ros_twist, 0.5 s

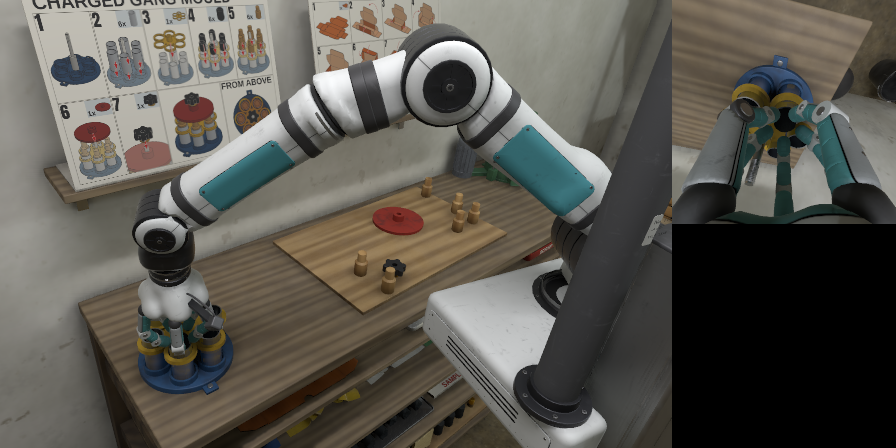R 355 564 112, 17 -3 -98, 47 88 5, 30, tips 0 -22 146, 21 -6 146, 13 19 147, -15 19 146, -21 -7 147. Base. Camera -305 629 723, 76 -40 -52, -42 -90 7

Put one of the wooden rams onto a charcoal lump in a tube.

twist: {linear: {x: 0.046, y: -0.119, z: 0.152}, angular: {x: 0.01, y: 0.01, z: 0.00}}
gripper: {position: 0.035}
thumb: {thumb_x: 0.000, thumb_y: 0.000, thumb_z: 0.000}
index: {index_x: 0.000, index_y: 0.000, index_z: 0.000}
middle: {middle_x: 0.000, middle_y: 0.000, middle_z: 0.000}
ring: {ring_x: 0.002, ring_y: -0.003, ring_z: -0.001}
little: {little_x: 0.000, little_y: 0.000, little_z: 0.000}
cmd_vel: {linear: {x: 0.000, y: 0.000}, angular: {z: 0.000}}
